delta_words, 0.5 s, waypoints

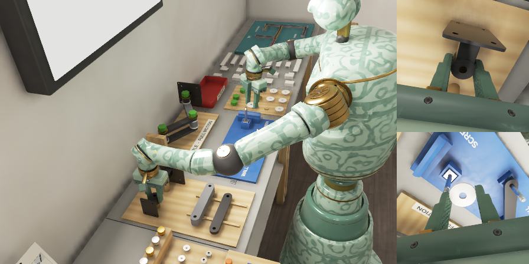R 152 876 1375, -7 100 -3, 58 1 -81, 37. L -235 973 955, 0 100 1, -94 0 35, 31. Base. Camera 1018, -5 59 81, 100 8 0

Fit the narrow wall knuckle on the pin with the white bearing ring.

R left 59 up 20 near 107 tipnear 1 tipleft 3 close 37 L down 1 tipaway 0 close 10 B500500500
